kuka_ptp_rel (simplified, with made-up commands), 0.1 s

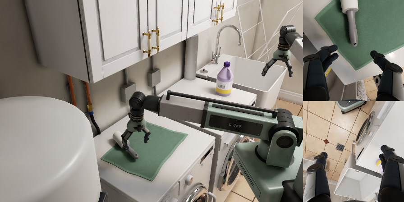R joints -4 111 161 0 -111 -69, 592 -130 285, 0 0 -100, 29 96 0, 126, tips 0 -75 146, 12 74 147, -12 74 147. L joints 67 94 157 3 -89 39, 297 716 120, 8 7 -99, 27 -96 -4, 80, tips 0 51 147, 12 -46 147, -12 -46 147. Torso joints 663. Camera -710 767 931, 86 -11 -50, -13 -99 -1

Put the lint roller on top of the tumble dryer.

R: PTP_REL {A1 1.37, A2 0.21, A3 -5.6, A4 0.22, A5 0.04, A6 -0.13}
L: PTP_REL {A1 -1.28, A2 -0.39, A3 16.8, A4 -0.06, A5 1.24, A6 2.78}
L: GRIP(85.8)
L: SET_thumb({thumb_x 0.0, thumb_y -1.8, thumb_z 0.1})
L: SET_index({index_x 0.0, index_y -2.3, index_z 0.1})
L: SET_middle({middle_x 0.0, middle_y -2.3, middle_z 0.1})
